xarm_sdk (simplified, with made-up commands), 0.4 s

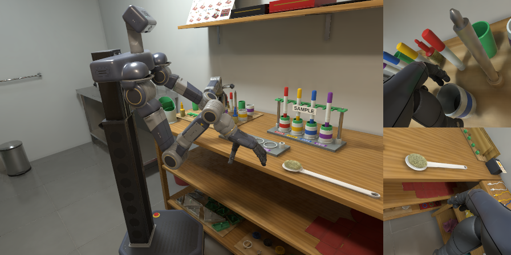R 481 -320 131, 0 0 -100, 100 0 0, 96, tips 15 -12 123, 21 106 124, 4 106 125, -13 107 122, -28 104 102. L 425 585 74, 0 0 -100, -26 -97 0, 72, tips 15 -4 125, 23 -90 126, 6 -90 125, -10 -40 66, -22 -39 59. Base. Camera 389 -1161 602, -11 93 -36, 99 8 -9
right.set_servo_cartesian([481.4, -320.3, 130.6, -179.9, 0.0, 90.0])
right.set_gripper_position(850)
right.move_thumb(14.9, -12.0, 123.1)
right.move_index(21.1, 105.6, 124.2)
right.move_middle(3.9, 106.3, 125.3)
right.move_ring(-12.6, 106.7, 121.6)
right.move_little(-28.2, 104.3, 102.2)
left.set_servo_cartesian([424.6, 585.1, 74.0, 179.8, 0.1, -15.1])
left.set_gripper_position(634)
left.move_thumb(15.0, -3.6, 124.8)
left.move_index(23.3, -90.0, 125.7)
left.move_middle(5.8, -90.4, 125.3)
left.move_ring(-9.7, -40.4, 66.1)
left.move_little(-21.6, -38.8, 59.3)
base.move(0.0, 0.0, 0.0)

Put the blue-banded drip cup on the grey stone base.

right.set_servo_cartesian([481.3, -320.5, 130.6, -179.9, 0.0, 90.0])
left.set_servo_cartesian([425.1, 584.7, 72.7, 179.8, 0.1, -15.2])
left.set_gripper_position(602)
left.move_thumb(15.0, -5.6, 124.8)
left.move_index(23.3, -87.0, 125.7)
left.move_middle(5.8, -86.4, 125.3)
left.move_ring(-9.7, -40.4, 66.2)
left.move_little(-21.3, -38.8, 59.8)
